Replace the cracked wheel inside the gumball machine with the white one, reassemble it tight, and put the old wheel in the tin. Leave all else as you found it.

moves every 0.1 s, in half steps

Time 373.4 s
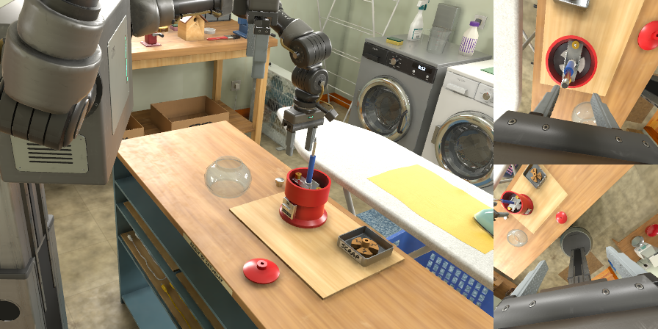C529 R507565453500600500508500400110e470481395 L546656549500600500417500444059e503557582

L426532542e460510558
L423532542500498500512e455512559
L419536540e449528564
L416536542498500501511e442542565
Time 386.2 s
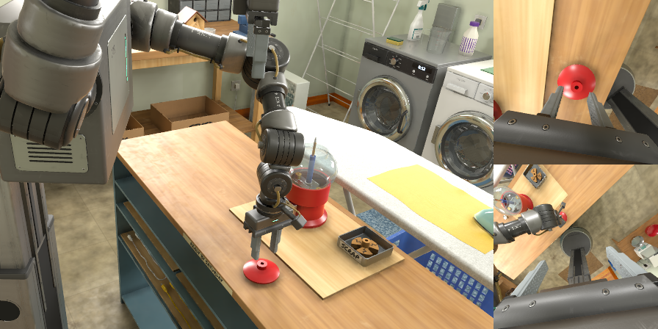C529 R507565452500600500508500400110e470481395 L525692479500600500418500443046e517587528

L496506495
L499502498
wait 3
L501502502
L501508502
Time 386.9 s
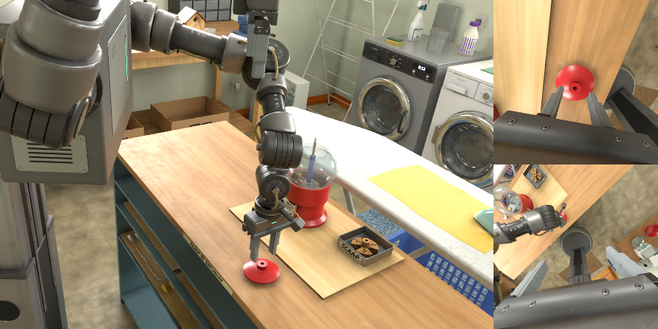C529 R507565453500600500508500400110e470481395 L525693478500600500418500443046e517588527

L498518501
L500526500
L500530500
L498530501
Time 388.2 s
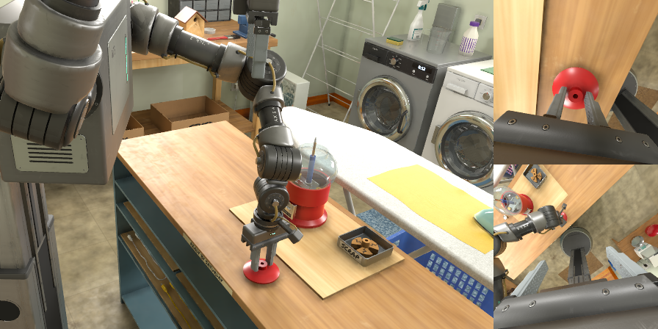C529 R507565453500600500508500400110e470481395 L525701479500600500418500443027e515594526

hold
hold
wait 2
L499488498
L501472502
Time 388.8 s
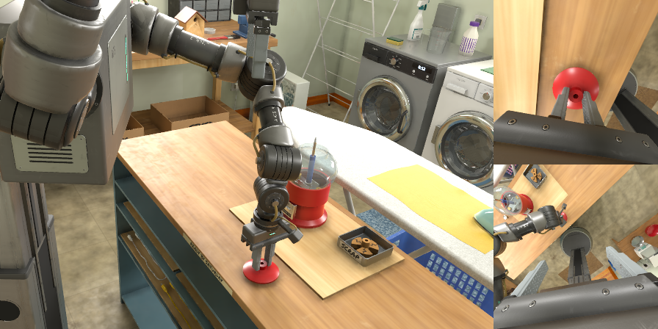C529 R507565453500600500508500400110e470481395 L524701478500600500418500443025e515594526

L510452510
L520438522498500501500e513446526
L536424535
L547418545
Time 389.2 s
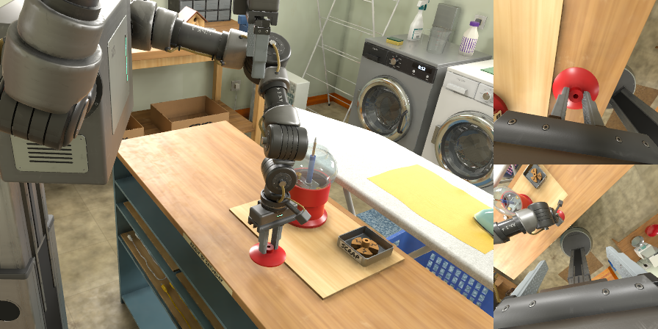C529 R507565452500600500508500400110e470481395 L529688483500600500418500443025e518583532

L550416549
L552414551
L552414551
L550416549e495434532
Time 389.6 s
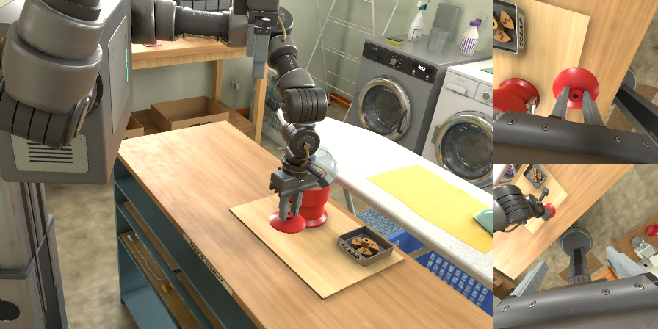C529 R507565453500600500508500400110e470481395 L540670494500600499417499444025e518569542

L547418552e492432532
L544422554
L538426559
L530426563
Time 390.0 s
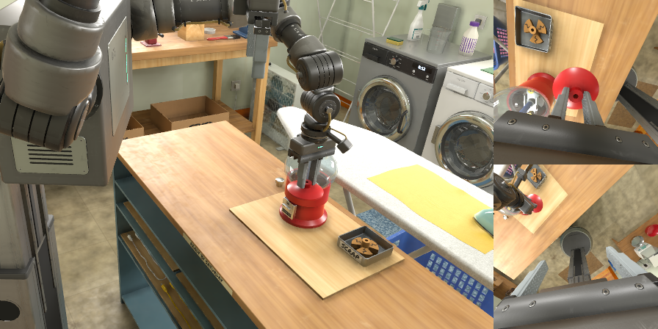C529 R507565452500600500508500400110e470482395 L549653505500600500418499443025e516556549

L523432569
L515438570
L511444568
L508450561
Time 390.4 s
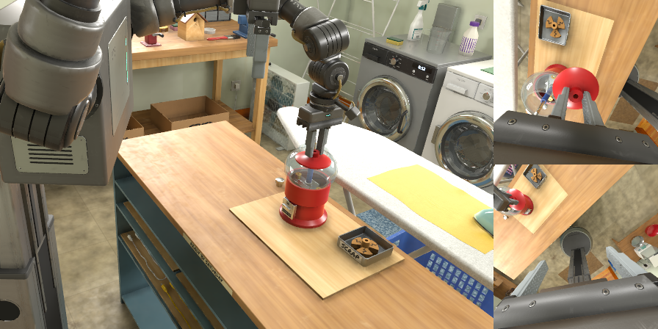C529 R507565453500600500508500400110e470482395 L553639520500600499418499443025e511547559

L508460551e483468529
L505470537
L503478526
L501488514
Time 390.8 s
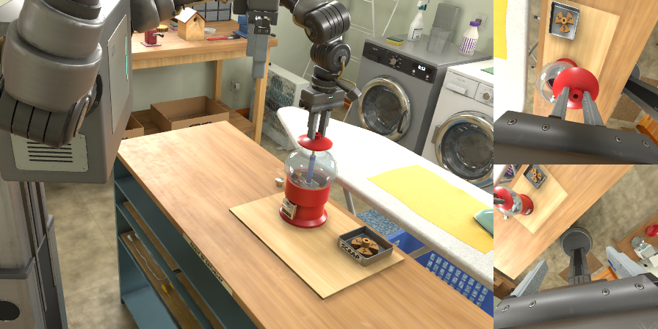C529 R507565453500600500508500400110e470481395 L554633529500600499417499444025e509542564

hold
hold
L500498500
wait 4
L500500503
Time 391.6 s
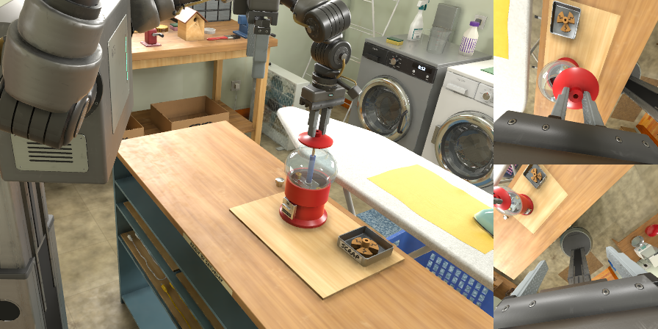C529 R507565453500600500508500400110e470481395 L555632530500600500418500443025e508542565

L501500507
L501500514
L504502520
L506502529
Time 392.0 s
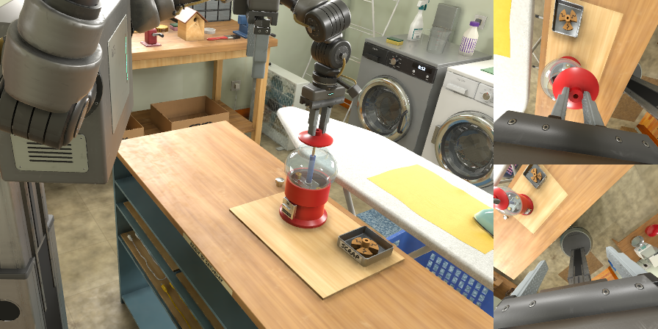C529 R507565453500600500508500400110e470481395 L555632533500600500418499443025e508542566

L506504533
L506504539
L507506541
L506508533
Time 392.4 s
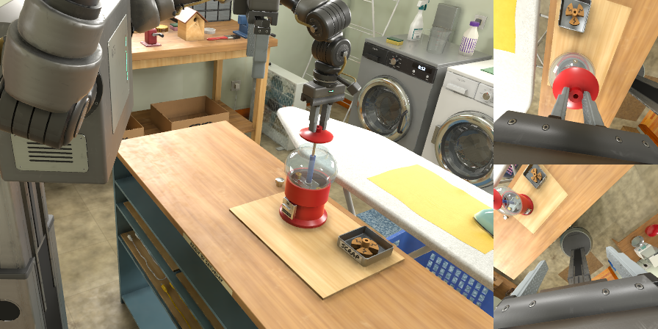C529 R507565453500600500508500400110e470481395 L557634541500600500418499443025e507543570

L503510523502500499500
L502514512
L500516503
L500514500
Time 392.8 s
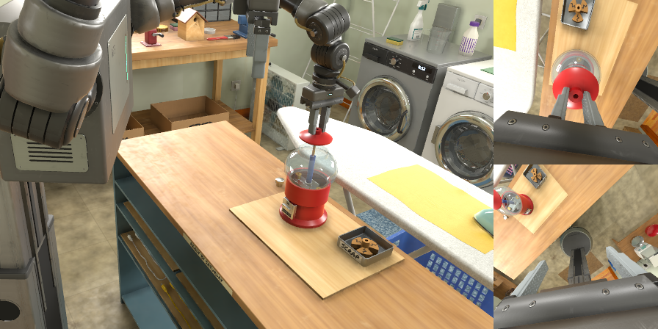C529 R507565453500600500508500400110e470481395 L557637544500600500418500443025e506545571

L500510500
L500508500
hold
L499500498
hold
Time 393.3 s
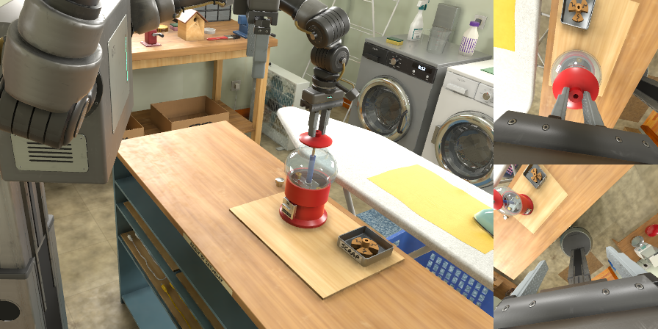C529 R507565453500600500508500400110e470481395 L557638544500600500418500443025e507547571

hold
hold
L500518500
L498534501e504516499
L498534501
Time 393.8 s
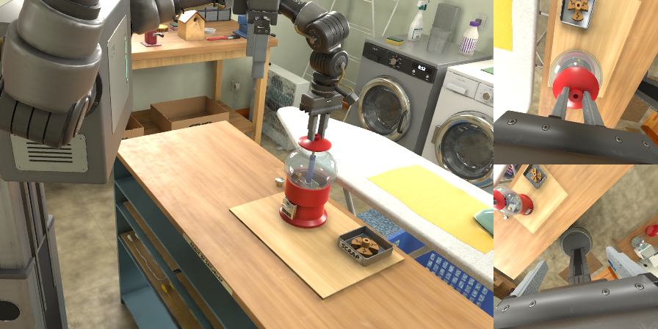C529 R507565453500600500508500400110e470481395 L557642544500600500418500443025e507549571

L500522500
L498512501
L497506500
hold
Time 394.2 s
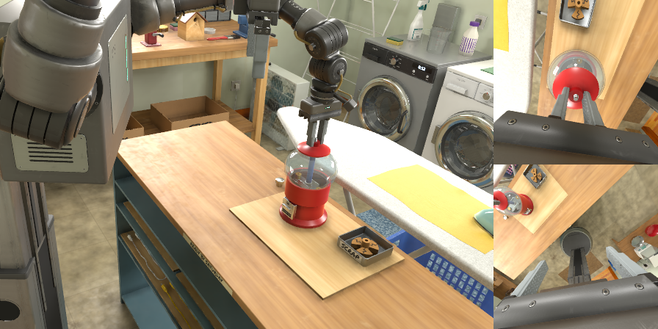C529 R507565453500600500508500400110e470481395 L557646544500600500418500443025e508551571

hold
hold
L500500500500500500519
hold
hold
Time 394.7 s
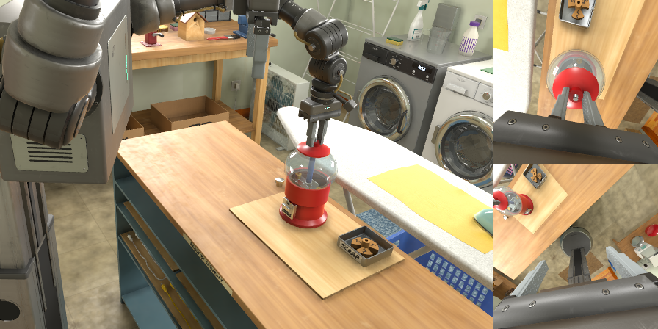C529 R507565453500600500508500400110e470481395 L557646544500600500418500443028e508551571

hold
L500500500
hold
hold
hold
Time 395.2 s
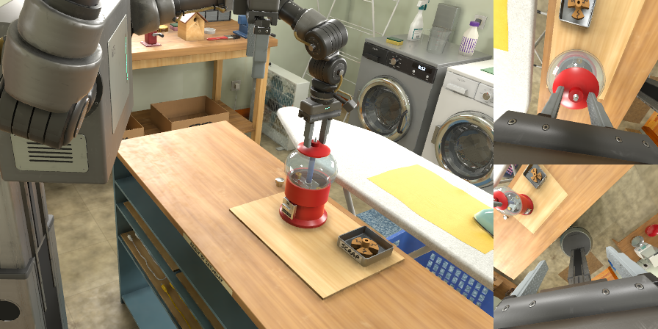C529 R507565453500600500508500400110e470481395 L557646544500600500418500443044e508551571

L498488501
L497476503
L488474510500498500500
L474480521500494500500
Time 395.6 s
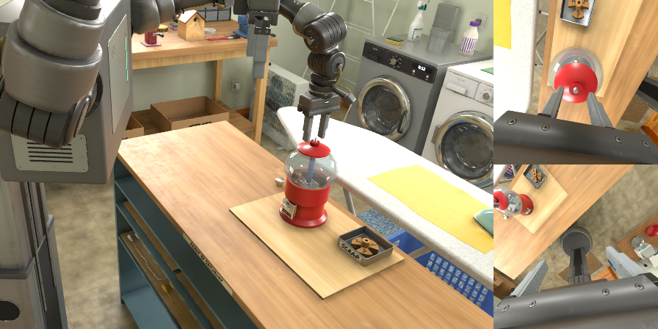C529 R507565452500600500508500400110e470481395 L556642545500600500418500443044e507548573

L462488533500490500500
L456498538498488501500
L457510542498486501500
L463518543500484500500
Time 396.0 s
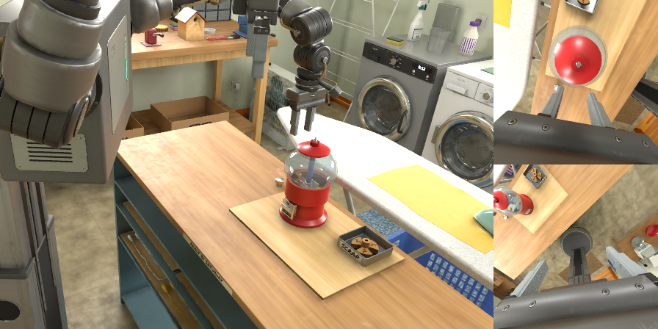C529 R507565453500600500508500400110e470481395 L547642554500600500424500435044e500548583

L468534544500482500500e476514537
L477548545500482500500e479526535
L485564548500480500500e486542530
L490580552500478500500e492554522
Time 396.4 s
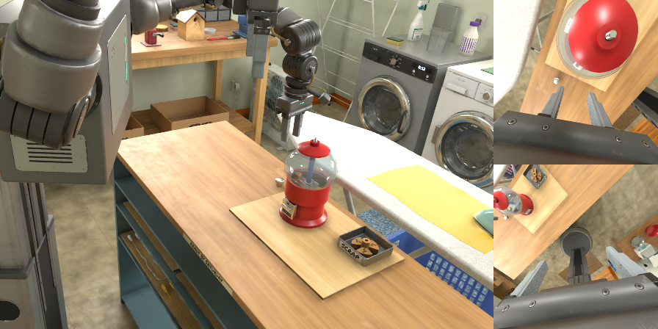C529 R507565452500600500508500400110e470481395 L542654564500600500434500425044e496554591

L496590552500478500500e494556518
L500596554500476500500
L502598553500476500500
L500598551502476499500e493582508
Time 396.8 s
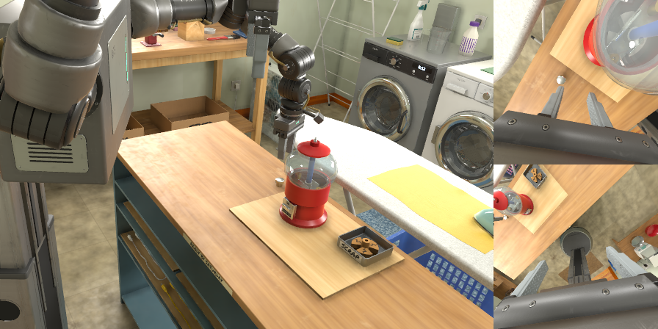C529 R507565453500600500508500400110e470481395 L542675575500600500449499414044e495567593

L501590548502478499500e493576503
L500582544500480500500e496562495
L501568536499484498500
L500550526500488497500
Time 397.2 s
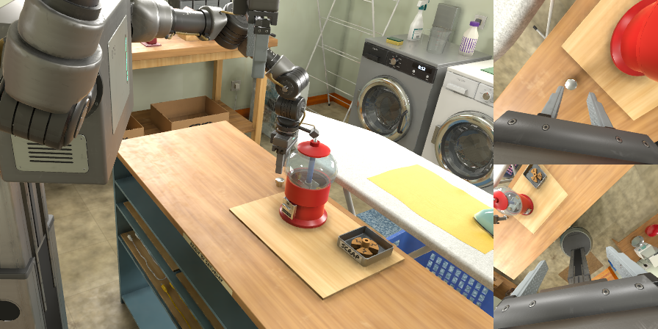C529 R507565453500600500508500400110e470481395 L542691584500600499461499408044e495582593

L501532517502492499500
L500520510500494500500
hold
L500502500
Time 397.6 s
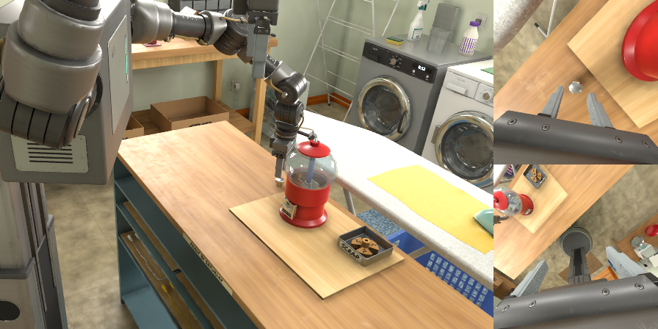C529 R507565453500600500508500400110e470481395 L542695586500600499464500407044e494586592

hold
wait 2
L500502500
L500508500
L500518500
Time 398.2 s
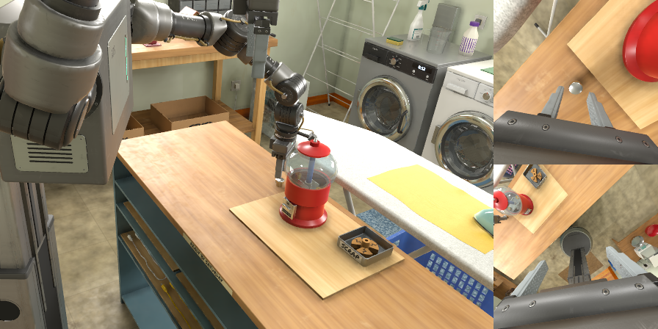C529 R507565453500600500508500400110e470481395 L542696586500600500464500407044e495587591

L500526500502500499500
L500530500
L500528500
L500522500
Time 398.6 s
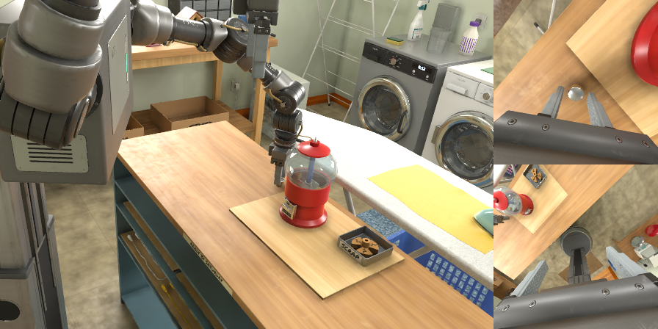C529 R507565453500600500508500400110e470481395 L542702586500600500464500407044e495591589

L500512500
L499506498
hold
hold
L500500500500500500479
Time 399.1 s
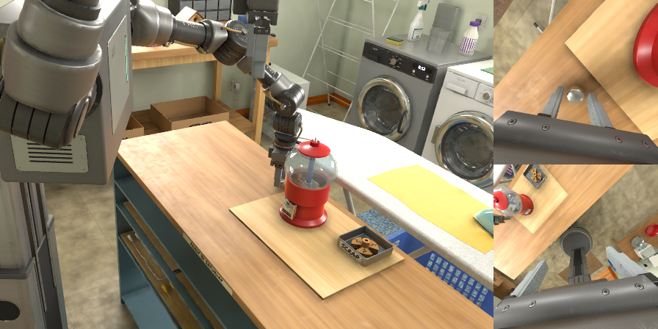C529 R507565453500600500508500400110e470481395 L542704586501600500464500407044e495593588

hold
hold
hold
hold
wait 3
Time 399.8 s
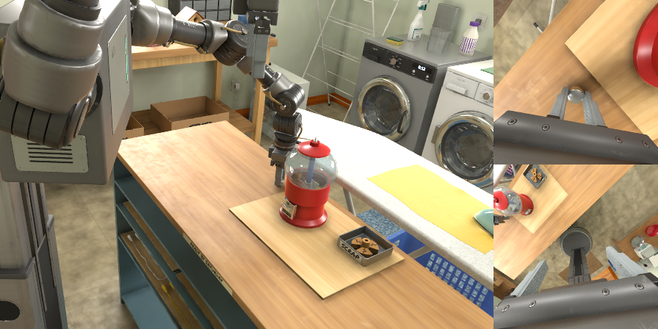C529 R507565453500600500508500400110e470481395 L542704586501600500464500407028e495593588

L500486500
L500472500
L502450496498496501500
L506428488498490501500e503448516
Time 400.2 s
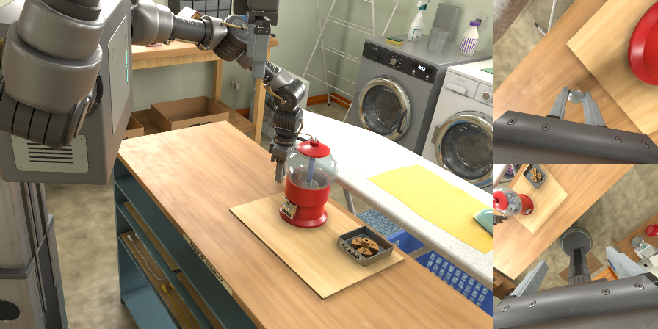C529 R507565453500600500508500400110e470481395 L542698586500600500465500406028e495589591

L509408480500484500500
L511400473501480502500
L512396470501476502500
L513394469500476500500
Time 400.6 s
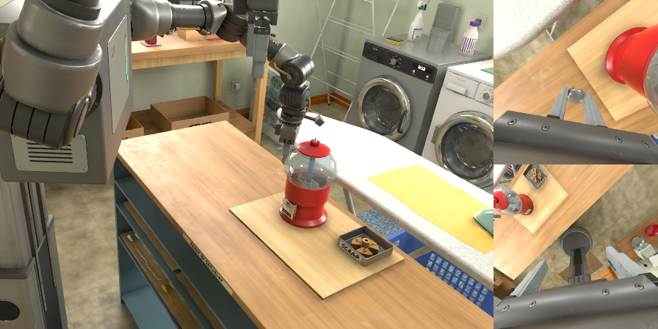C529 R507565453500600500508500400110e470481395 L545677580500600500479500402028e494575594

L512396470498478501500e501440502
L513398469498478501500e505440496
L515406465500478500500e508448488
L517412461501478502500e514444479
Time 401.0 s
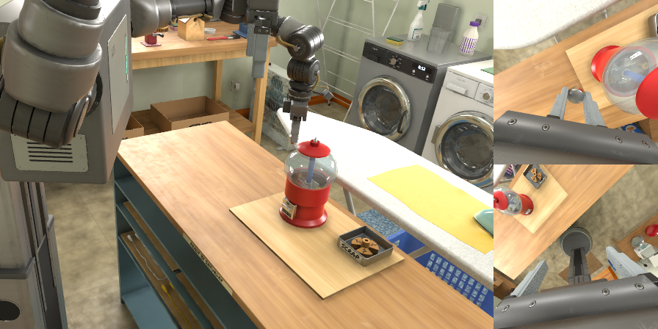C529 R507565453500600500508500400110e470481395 L548656574501600500496500400028e495563594

L517426455500480503500e519444469
L521434450498480501500e522454464
L526448443500482500500e524456457
L525460441500482500500e528466452
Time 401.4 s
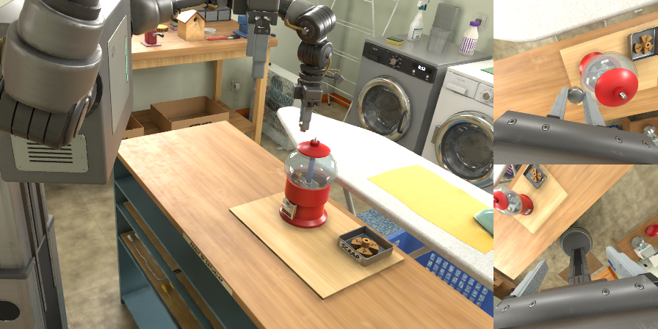C529 R507565453500600500508500400110e470481395 L552641563500600500511500401028e499552586

L523468443500484500500e526480456
L523474445500488500500e524486457
L520480455500490500500
L515486467500492500500
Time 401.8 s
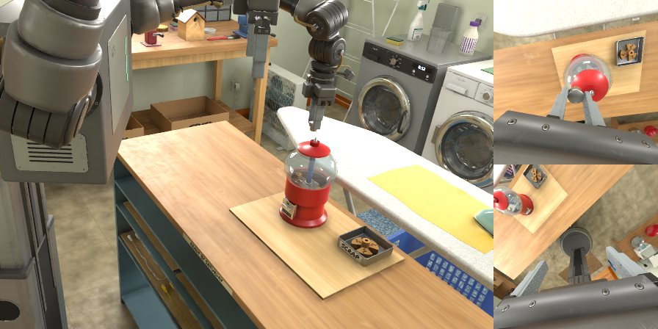C529 R507565453500600500508500400110e470481395 L557636552500600500521500402028e504549577

L510490477500494500500
L506494488
hold
L499498498
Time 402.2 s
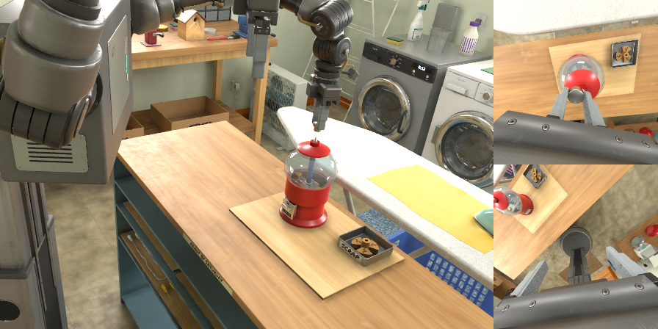C529 R507565453500600500508500400110e470481395 L559634549500600500523500403028e506548574

hold
hold
L500500500
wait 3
L499500496
L499500493499498498500
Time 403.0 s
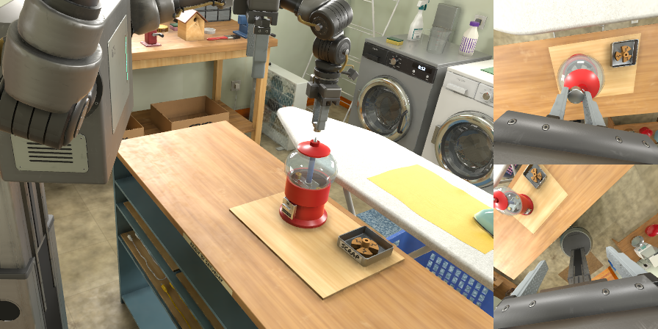C529 R507565453500600500508500400110e470481395 L558634548500600500523500403028e506548574

L498502488
L496502485500500500500
L496504483
L496506483
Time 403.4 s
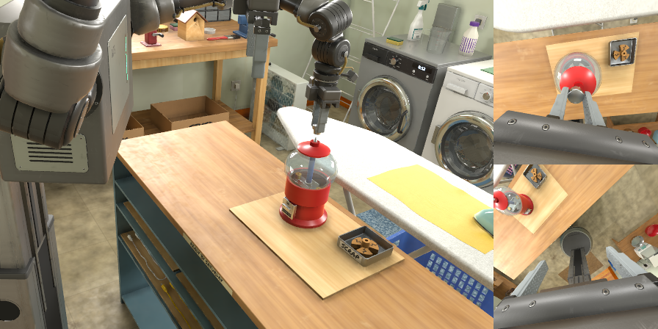C529 R507565453500600500508500400110e470481395 L558635545500600500524500403028e506549573

L497510487
L499514493
L500516497
L500514500
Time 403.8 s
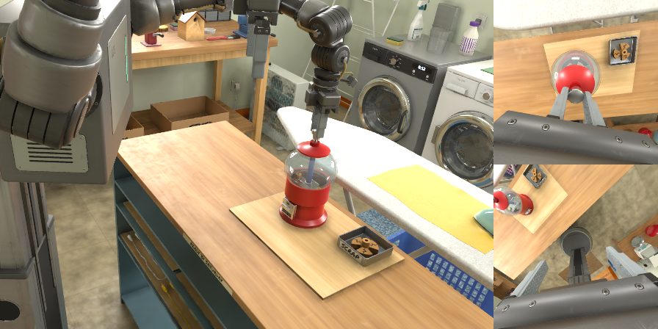C529 R507565453500600500508500400110e470481395 L558638543500600500524500403028e507551573

L500508500
L500504500
L500502500
hold
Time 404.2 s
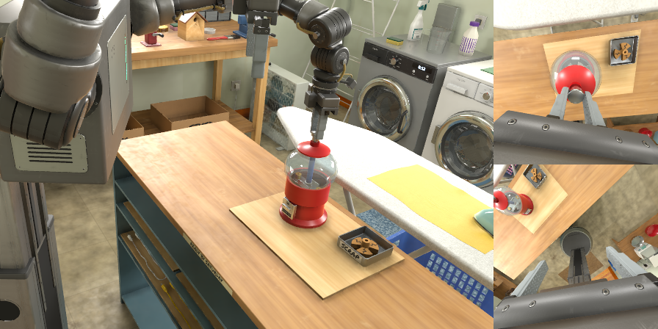C529 R507565452500600500508500400110e470481395 L558639543500600500524500403028e507552573

hold
hold
L500502500500546500500
L500502500500592500500e499480493
L500502500500610500500
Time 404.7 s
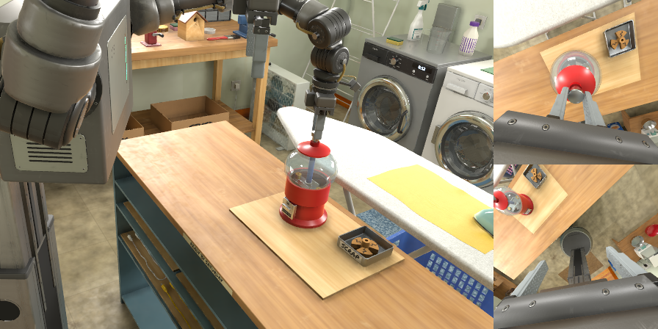C529 R507565453500600500508500400110e470481395 L558639543500600500491500400028e507550572

L500502500500610500500
L500502500500612500500
L500502500500612500500
L500502500500612500500
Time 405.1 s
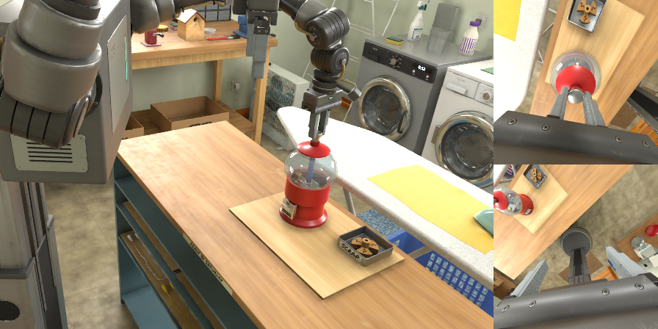C529 R507565453500600500508500400110e470481395 L558639543500600500421500439028e507546570

L500502500500612500500e502500496
L500502500500612500500
L500502500500612500500e500504503
L500502500500612500500e503508500
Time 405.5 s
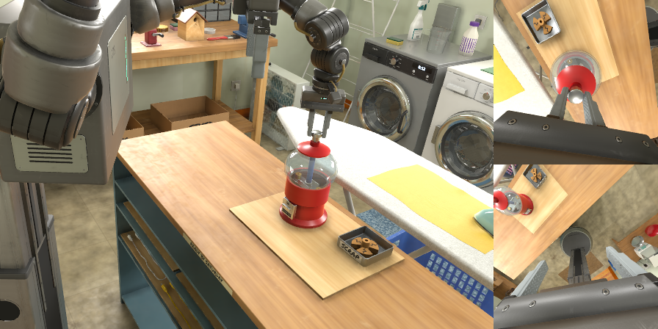C529 R507565453500600500508500400110e470481395 L558639543500600500402500518028e507545570

L500502500500612500500
L500502500500610500500e500500500
L500502500500612500500
L500502500500612500500e500506503
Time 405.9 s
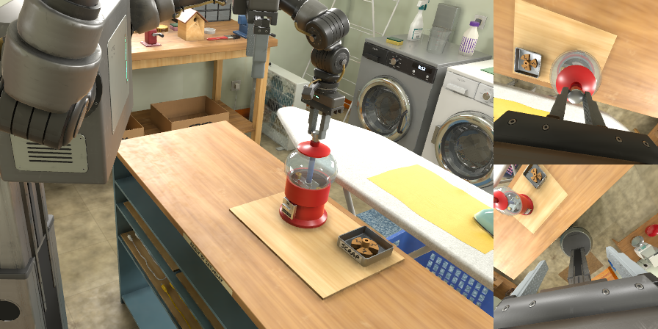C529 R507565453500600500508500400110e470481395 L558639543500600500447500585028e507545570

L500502500500610500500
L500500500500612500500e500504503
L500500500500612500500
L500500500500610500500e500502503
